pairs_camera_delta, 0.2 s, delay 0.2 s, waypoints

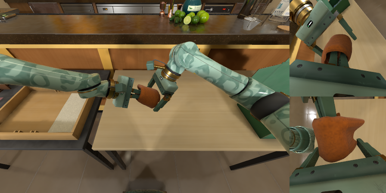R 32 7 484, -46 67 58, -27 -72 64, 109. L 3 -4 454, 85 15 50, -24 96 13, 5. Base. Head 0 49. Camera 530, 0 -66 -75

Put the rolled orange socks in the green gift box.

R: position x=-12 y=+7 z=+3 rotation rx=+0.2 ry=+0.2 rz=+0.1 grip=-46 | L: position x=+1 y=-1 z=+0 rotation rx=+0.2 ry=+0.0 rz=+0.1 grip=-5 | base forward=+0 left=+1 turn_left=+0.0
